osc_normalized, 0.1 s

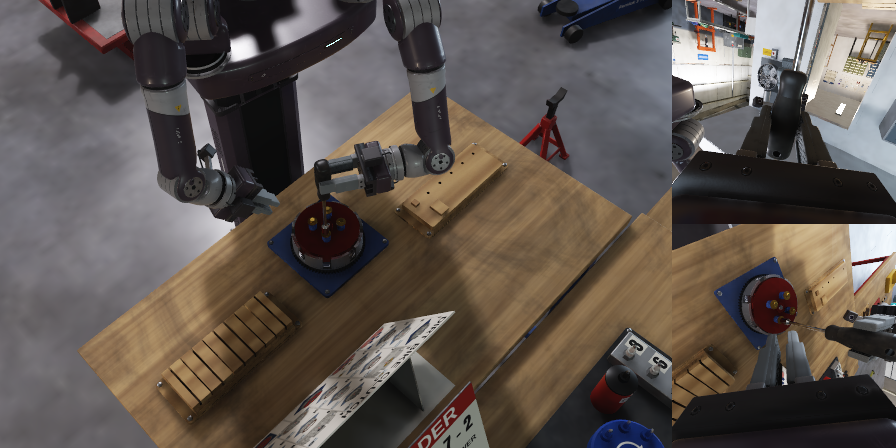R 345 -221 1089, 5 65 -76, 7 76 65, 12. L 386 -117 1133, -37 -93 -3, 93 -37 -1, 33. Base. Camera 1092 -546 2173, -48 31 -82, 57 82 -2

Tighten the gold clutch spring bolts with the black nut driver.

[-0.002, 0.000, 0.001, 0.000, 0.000, 0.000, 0.74, 0.000, 0.000, 0.000, 0.000, 0.000, 0.000, 0.52, 0.000, 0.000, 0.000]
